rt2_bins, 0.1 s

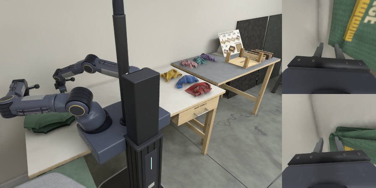R 684 149 913, 54 -6 -84, -84 8 -54, 38. L 702 388 922, 58 -5 -81, -81 8 -58, 38. Base. Camera -683 406 1589, 69 -52 -50, -62 -79 -3

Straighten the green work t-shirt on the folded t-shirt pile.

0 125 127 137 128 129 128 159 124 129 137 128 129 128 158 128 128 128
